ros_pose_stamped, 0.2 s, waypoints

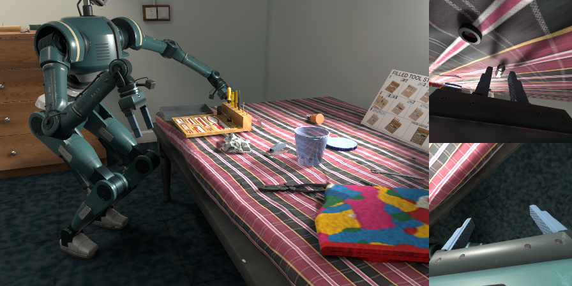R 454 -316 178, 34 0 -94, 22 -97 8, 110. L 465 649 23, 68 -7 -73, 11 99 0, 32. Base. Camera 1107 -1369 575, -34 88 -34, 93 36 0
right_pose: {position: {x: 0.4536, y: -0.3157, z: 0.1781}, orientation: {x: 0.978, y: 0.114, z: 0.173, w: 0.020}}
right_gripper: {position: 0.1100}
left_pose: {position: {x: 0.4649, y: 0.6486, z: 0.0229}, orientation: {x: 0.051, y: 0.928, z: -0.019, w: 0.368}}
left_gripper: {position: 0.0315}
base: {forward: 0.0000, left: 0.0000, turn_left: 0.000}

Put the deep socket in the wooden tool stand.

left_pose: {position: {x: 0.4649, y: 0.6486, z: 0.0179}, orientation: {x: 0.051, y: 0.928, z: -0.020, w: 0.368}}
base: {forward: 0.0002, left: -0.0002, turn_left: 0.000}
